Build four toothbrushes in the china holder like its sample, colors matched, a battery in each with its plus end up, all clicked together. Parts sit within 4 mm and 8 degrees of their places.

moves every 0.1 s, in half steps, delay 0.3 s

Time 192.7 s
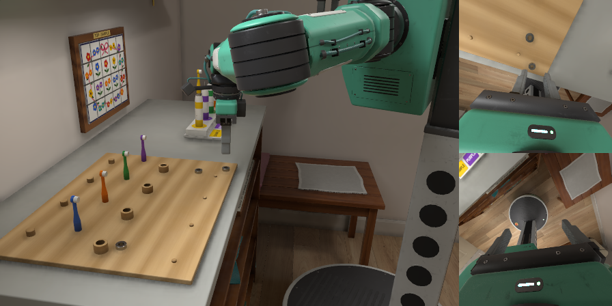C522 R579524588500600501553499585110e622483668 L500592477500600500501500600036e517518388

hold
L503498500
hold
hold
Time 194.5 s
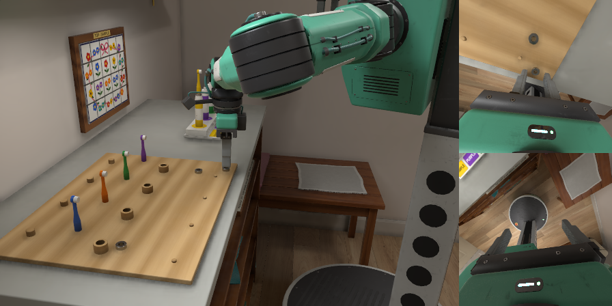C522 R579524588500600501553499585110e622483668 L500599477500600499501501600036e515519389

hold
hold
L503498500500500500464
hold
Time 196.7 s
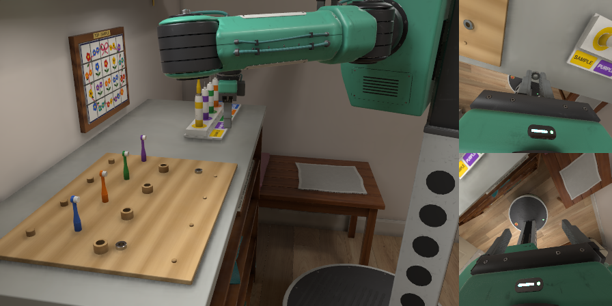C522 R579524588500600501553499585110e622483668 L502584520500600499504501600017e480521434

L491464617500510500500e482478619
L484462615502508499500
L482460614503508500500
L476458614501508502500
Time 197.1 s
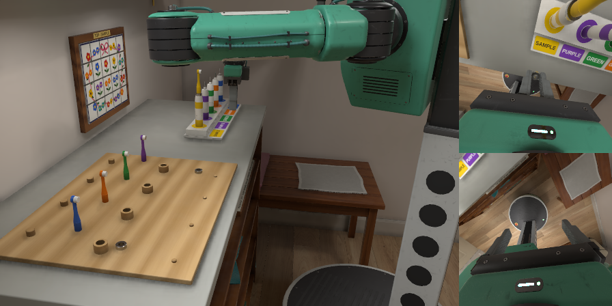C522 R579524588500600501553499585110e622482668 L504579547500600499512501599017e473518463

L473458613
L472460612501502502500
L471462607
L471466603e528478593
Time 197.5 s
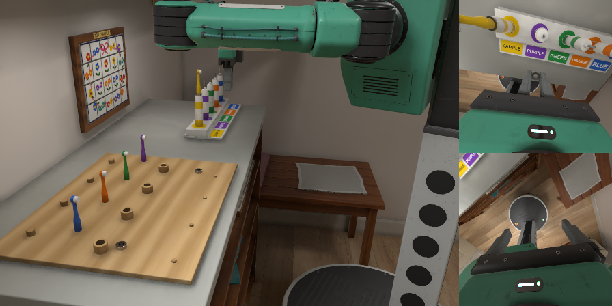C522 R579524588500600501553499585110e622483668 L499570572500600499517501598017e475514486

L474472590503500500500
L478480575
L481494556
L485504538
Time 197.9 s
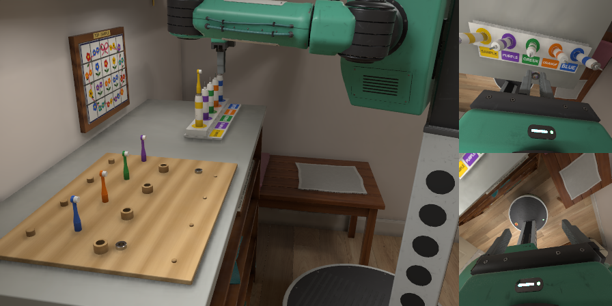C522 R579524588500600501553499585110e622482668 L493563596500600499518502598017e480510507

L490514517
L497518502
L498512497
L499502496
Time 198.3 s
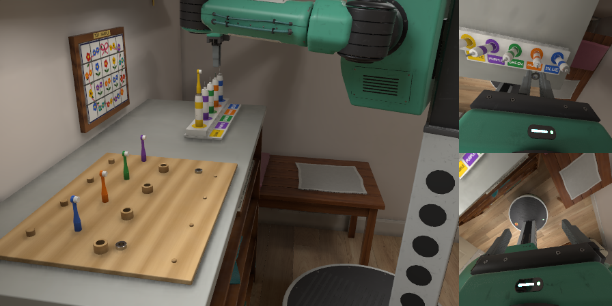C522 R579524588500600501553499585110e622483668 L489562608500600499518501598017e484511516

hold
hold
hold
hold
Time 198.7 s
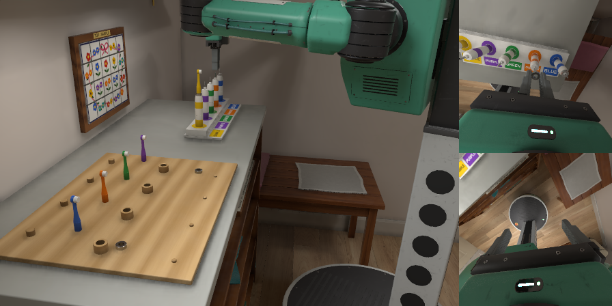C522 R579524588500600501553499585110e622483668 L489564608499600499518501598017e484512515

L499498496
L500498493
hold
hold
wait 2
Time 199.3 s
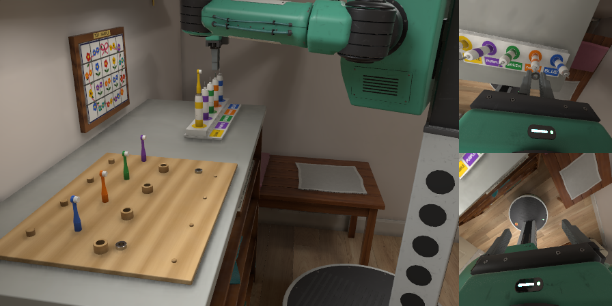C522 R579524588500600501553499585110e622483668 L489564608499600500518501598017e484512515

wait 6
L499500498
L499504498
L500508497
L502510496
L500510497
L500510497
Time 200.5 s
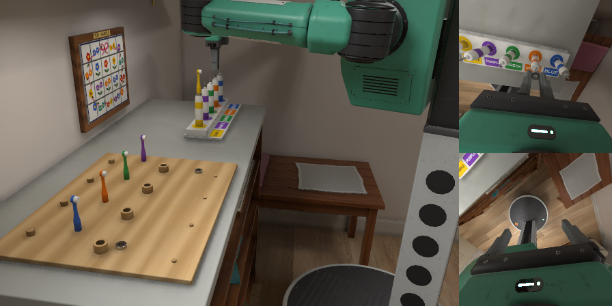C522 R579524588500600501553499585110e622483668 L489565608499600499518501598017e484513515

L500510497
L502508496
L500508497
L500508497
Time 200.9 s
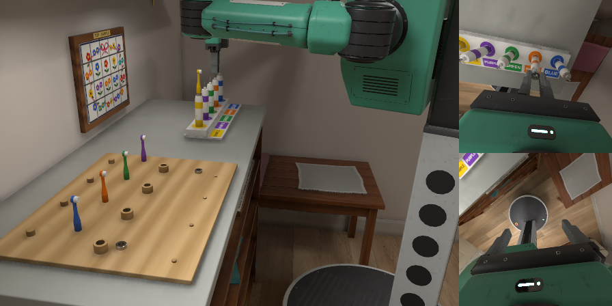C522 R579524588500600501553499585110e622483668 L489568608499600499518501598017e484514515

L500510497
L500510497
L500510497
L502508496
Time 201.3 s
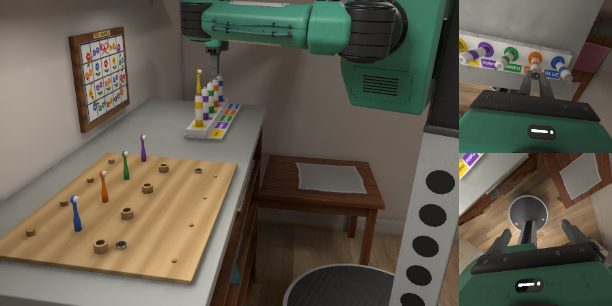C522 R579524588500600501553499585110e622483668 L489570608499600499518501598017e484515515

L502506496
hold
hold
L500498497
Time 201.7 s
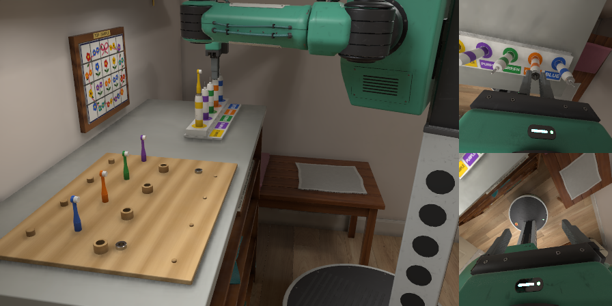C522 R579524588500600501553499585110e622483668 L489573608499600499518501598017e484517515

hold
L500498497500500500518
hold
hold
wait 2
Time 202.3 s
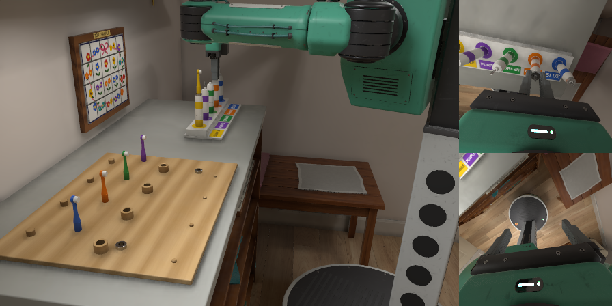C522 R579524588500600501553499585110e622483668 L489573608499600499518501598030e484517515

hold
L500486497e501490502
L502472496e501480502
L505458489
L506454478
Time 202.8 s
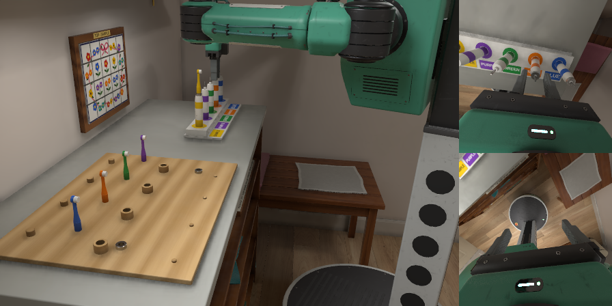C522 R579524588500600501553499585110e622482668 L489572608499600499518501598035e484516515

L506460454
L507474428
L505488400
L503498382e468500395
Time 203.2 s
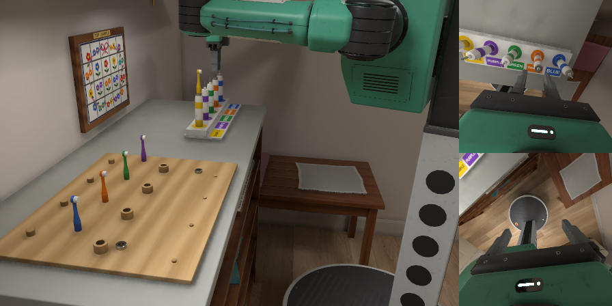C522 R579524588500600500553499585110e622482668 L490563603499600499518501598035e482511510

L504506372e473500384
L501508368
L501512368
L500516370
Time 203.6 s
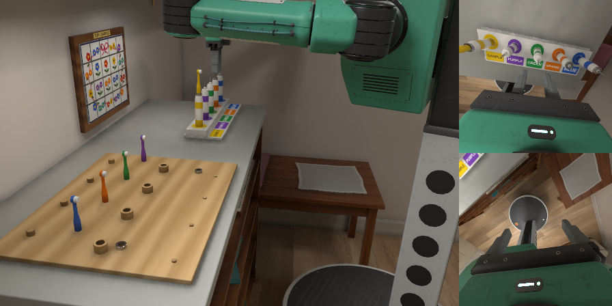C522 R579524588500600501553499585110e622482668 L490563580499600500518500598035e475511488

L498518371
L496520372e515506373
L496522372
L496522372
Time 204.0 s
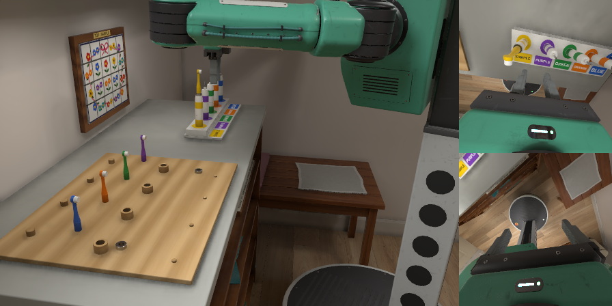C522 R579524588500600501553499585110e622482668 L490566551499600500518500598035e474514460

L494526371
L493530374
L491530375
L491532378e573502386
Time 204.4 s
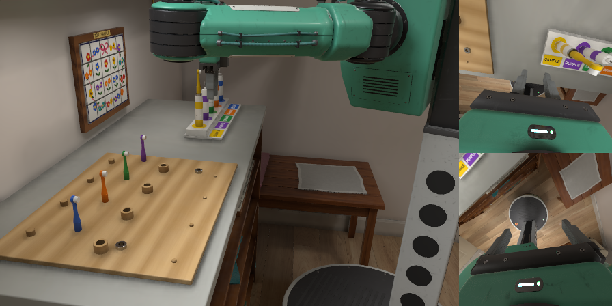C522 R579524588500600501553499585110e622483668 L489571523500600500518500598035e481516431

L489536379
L489538382
L489542392
L489542407
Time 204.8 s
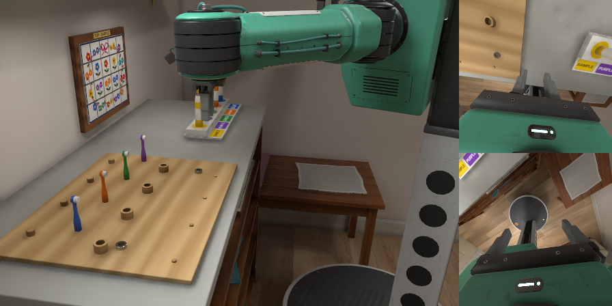C522 R579524588500600501553499585110e622483668 L486579496500600500518500598035e498518404

L491544430
L495542452
L498532477
L500524493
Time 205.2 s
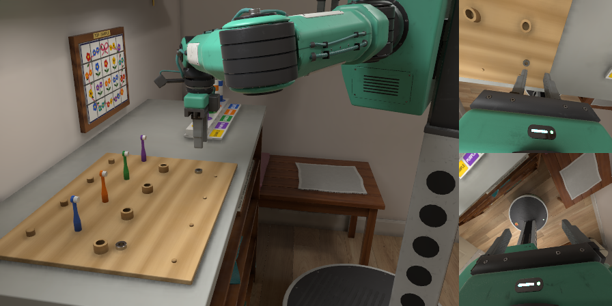C522 R579524588500600501553499585110e622483668 L484589476500600500518500598035e514518389

L502512499
L503502500
hold
hold
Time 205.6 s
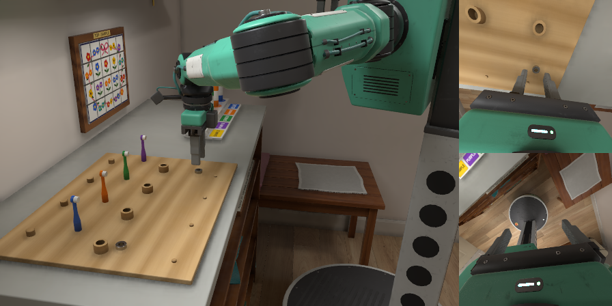C522 R579524588500600501553499585110e622483668 L483595472501600499518500598035e516518388

hold
hold
L502498503
L504496505
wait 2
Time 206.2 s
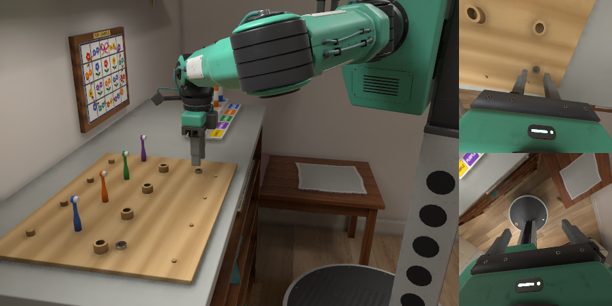C522 R579524588500600501553499585110e622483668 L483595472500600499518500598035e516518388

hold
L503506500
L503514500
L503522500
L503528500
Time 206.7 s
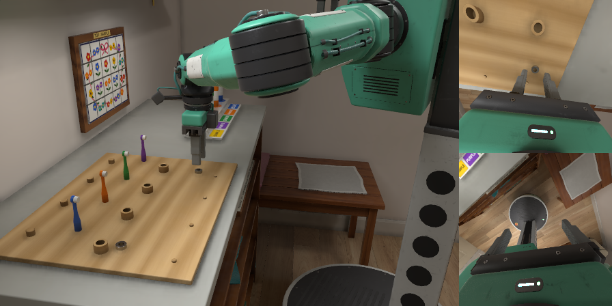C522 R579524588500600501553499585110e622483668 L483595473500600499518500598035e515519389

L504524499
L503514500
L503506500
hold
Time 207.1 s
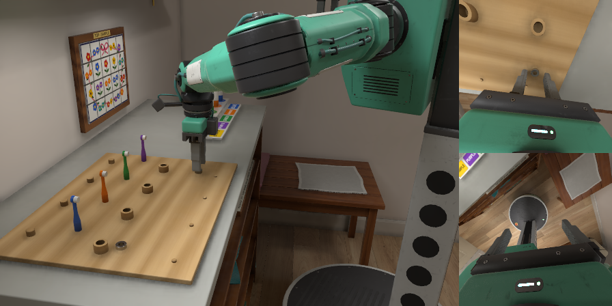C522 R579524588500600501553499585110e622483668 L483600473500600499518501598035e514519390

hold
L503498500501500502465
hold
hold
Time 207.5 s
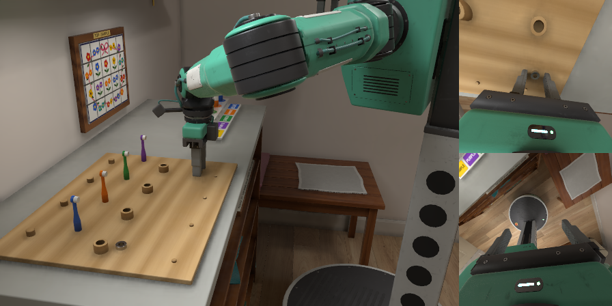C522 R579524588500600501553499585110e622483668 L484602473500600499518501598035e514519390

hold
hold
hold
L501488502
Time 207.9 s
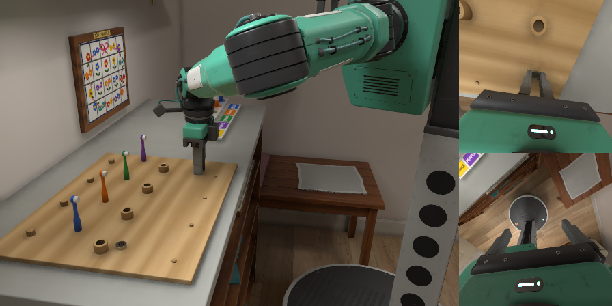C522 R579524588500600501553499585110e622483668 L484602473500600500518500598017e514519389

L503480508
L509476523
L515472541
L520464565
L528458583
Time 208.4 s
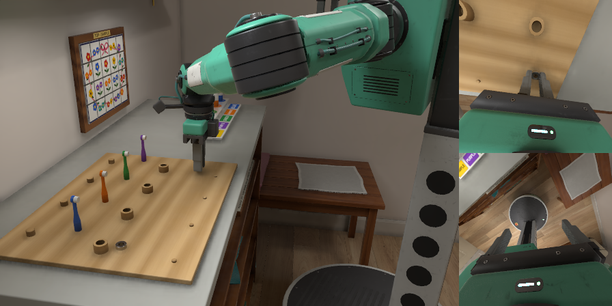C522 R579524588500600501553499585110e622483668 L484599475500600500518500598017e513519390

L537458599e422502576
L543458607
L548462611
L551470611
